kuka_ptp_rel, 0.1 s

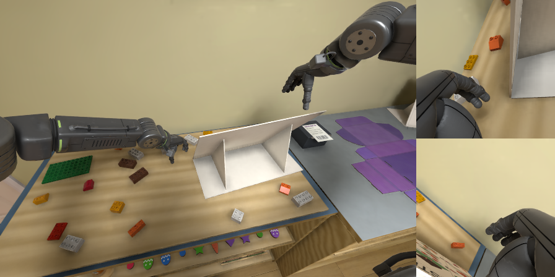R joints -10 123 19 108 104 -53 32, 503 -350 334, 0 0 -100, 100 0 0, 81, tips 13 -10 103, 18 89 104, 3 90 105, -11 90 102, -24 88 86. L joints 101 20 -124 87 83 -27 31, 580 7 82, 0 1 -100, -71 70 1, 64, tips 13 -1 105, 20 -77 105, 5 -78 105, -9 -34 55, -18 -33 50. Torso joints 672. Base. Head -12 43. Camera 135 -19 568, 72 -15 -68, -20 -98 0

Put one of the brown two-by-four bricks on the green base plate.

L: PTP_REL {A1 0.09, A2 1.74, A3 0.60, A4 2.61, A5 -4.71, A6 -5.10, A7 9.03}
